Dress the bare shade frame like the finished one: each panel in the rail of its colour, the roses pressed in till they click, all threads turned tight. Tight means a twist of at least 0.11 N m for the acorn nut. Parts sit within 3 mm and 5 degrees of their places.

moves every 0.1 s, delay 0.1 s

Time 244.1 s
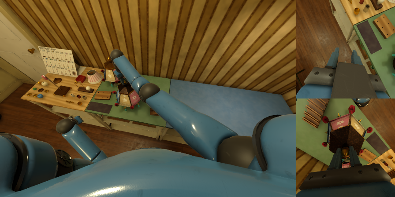C557 R455647381500600500419500442025e503592318 L374672311460584538573504569041e452651238

R499499501501554500500
R500499501501555500500
R500499501501555500500
R500499501501554500500
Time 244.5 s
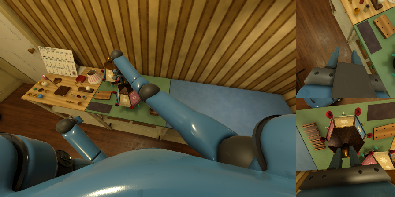C557 R455647381500600500402500520025e503593318 L374672311460584538573504569041e452651238

R500499501501554500500
R500499501501554500500
R500499501501555500500
R500499501501555500500
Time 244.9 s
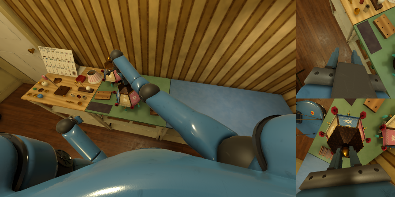C557 R455647382501600500448500586025e503593318 L374672311460584538573504569041e452651238

R500499500501554500500
R500499500501554501500
R500499500501554500500
R501499500501551500500
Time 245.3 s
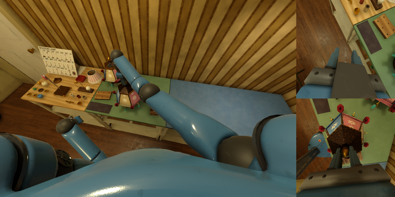C557 R455647381500600500518500598025e503593318 L374672311460584538573504569041e452651238

R500499500501534500500
R500499500500515500510
R500499500500505500509
R500499500500502500500
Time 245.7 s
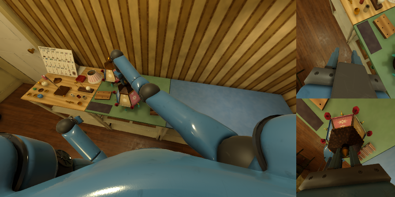C557 R455647382500600500565500576025e503593318 L374672311460584538573504569041e452651238

hold
hold
hold
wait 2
R501500499500478500500
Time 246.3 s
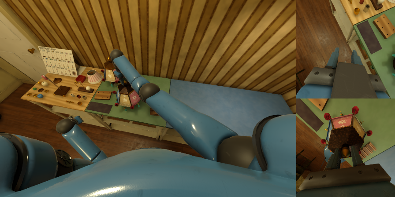C557 R455646382500600500566500575034e503592318 L374672311460584538573504569041e452651238

R501500500500455500500
R500500500500447500500
R500499500500447500500
R500499499500447500500
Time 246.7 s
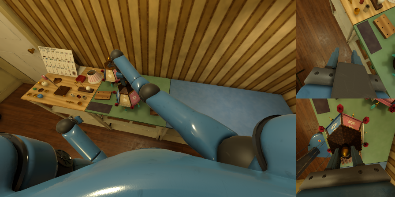C557 R455646382500600500508500600034e503593318 L374672311460584538573504569041e452651238

R500500499500447500500
R500500500500447500500
R500500500500446500500
R500500500500446500500
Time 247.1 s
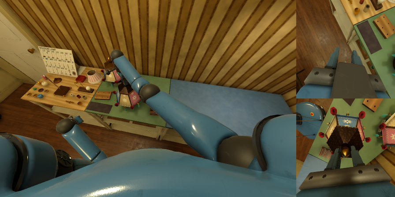C557 R455646382500600501434499575034e503593318 L374672311460584538573504569041e452651238

R500500500500447500500
R500499500500447499500
R501499499500447499500
R500500499499447500500
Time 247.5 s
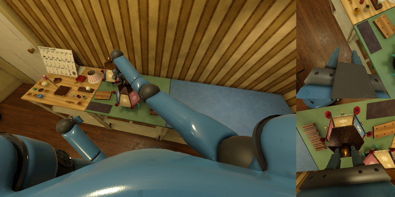C557 R455646382500600501400500503034e503593318 L374672311460584538573504569041e452651238

R500500500499447500500
R500499500500447500500
R500500500500447500500
R500500500500447500500
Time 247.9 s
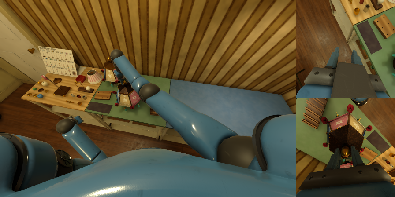C557 R455646382500600500429500430034e503593318 L374672311460584538573504569041e452651238

R500499500500447500500
R501499499500447500500
R501499500500447500500
R500500500500447500500
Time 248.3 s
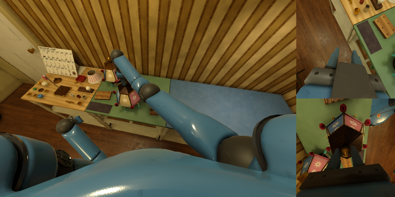C557 R455646382500600500501500400034e503593318 L374672311460584538573504569041e452651238

R500500500500446500500
R500500500500446500500
R500500500500447500500
R500499500500447500500
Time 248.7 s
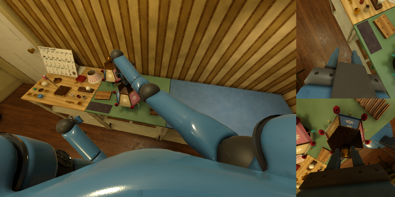C557 R455647382500600500574500432034e503592318 L374672311460584538573504569041e452651238

R500499499500447500500
R500500499500447500500
R500501500500451500482
R500500500500470500500
